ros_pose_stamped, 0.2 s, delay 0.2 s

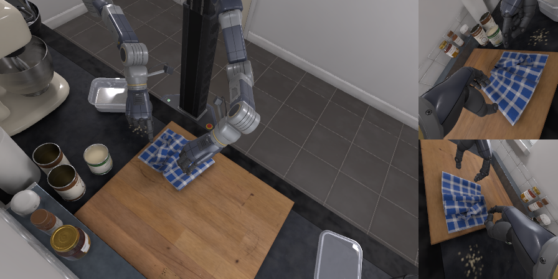R 555 249 994, 3 3 -100, 71 71 4, 0, tips 33 78 95, 29 110 121, 5 40 64, -10 38 59, -22 37 54. L 561 462 1003, 0 0 -100, -82 57 0, 52, tips 15 -13 124, 21 -81 126, 4 -80 125, -13 -81 122, -28 -83 109. Camera 918 659 1754, -50 -23 -83, -57 81 12
right_pose: {position: {x: 0.5546, y: 0.2493, z: 0.9944}, orientation: {x: 0.383, y: 0.924, z: 0.020, w: 0.010}}
right_gripper: {position: 0.0000}
right_thumb: {thumb_x: 0.0329, thumb_y: 0.0783, thumb_z: 0.0949}
right_index: {index_x: 0.0289, index_y: 0.1101, index_z: 0.1209}
right_middle: {middle_x: 0.0054, middle_y: 0.0404, middle_z: 0.0641}
right_ring: {ring_x: -0.0102, ring_y: 0.0379, ring_z: 0.0588}
right_little: {little_x: -0.0222, little_y: 0.0371, little_z: 0.0543}
left_pose: {position: {x: 0.5606, y: 0.4622, z: 1.0030}, orientation: {x: 0.462, y: -0.887, z: 0.000, w: 0.001}}
left_gripper: {position: 0.0522}
left_thumb: {thumb_x: 0.0153, thumb_y: -0.0131, thumb_z: 0.1244}
left_index: {index_x: 0.0207, index_y: -0.0805, index_z: 0.1257}
left_middle: {middle_x: 0.0042, middle_y: -0.0800, middle_z: 0.1252}
left_ring: {ring_x: -0.0126, ring_y: -0.0810, ring_z: 0.1219}
left_little: {little_x: -0.0279, little_y: -0.0831, little_z: 0.1090}

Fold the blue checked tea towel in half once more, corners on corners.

right_pose: {position: {x: 0.5565, y: 0.2496, z: 0.9873}, orientation: {x: 0.383, y: 0.924, z: 0.021, w: 0.011}}
right_thumb: {thumb_x: 0.0334, thumb_y: 0.0778, thumb_z: 0.0952}
right_index: {index_x: 0.0290, index_y: 0.1100, index_z: 0.1210}
right_middle: {middle_x: 0.0054, middle_y: 0.0406, middle_z: 0.0642}
right_ring: {ring_x: -0.0104, ring_y: 0.0380, ring_z: 0.0587}
right_little: {little_x: -0.0220, little_y: 0.0371, little_z: 0.0542}
left_pose: {position: {x: 0.5620, y: 0.4595, z: 0.9951}, orientation: {x: 0.477, y: -0.879, z: 0.000, w: 0.001}}
left_gripper: {position: 0.0520}
left_thumb: {thumb_x: 0.0154, thumb_y: -0.0130, thumb_z: 0.1244}
left_index: {index_x: 0.0206, index_y: -0.0807, index_z: 0.1258}
left_middle: {middle_x: 0.0042, middle_y: -0.0801, middle_z: 0.1252}
left_ring: {ring_x: -0.0126, ring_y: -0.0812, ring_z: 0.1219}
left_little: {little_x: -0.0277, little_y: -0.0823, little_z: 0.1097}
